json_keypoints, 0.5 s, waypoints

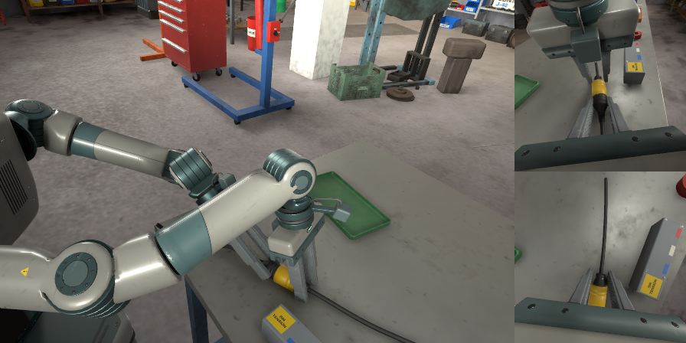R 840 -125 22, 23 -12 -97, -47 -88 0, 35. L 763 -85 25, 68 -36 -64, -47 -89 0, 33. Camera 754 -552 599, -4 81 -58, 100 8 4
{"right": {"points": [812.6, -110.8, 138.0, 852.7, -101.3, 22.0, 826.9, -149.6, 22.0]}, "left": {"points": [681.4, -42.2, 102.1, 750.6, -108.2, 25.0, 775.1, -61.6, 25.0]}}

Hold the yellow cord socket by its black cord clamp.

{"right": {"points": [812.4, -111.7, 138.1, 844.7, -117.0, 22.2, 835.2, -135.1, 22.2]}, "left": {"points": [669.0, -38.2, 102.2, 745.6, -93.4, 25.0, 762.2, -53.8, 25.0]}}
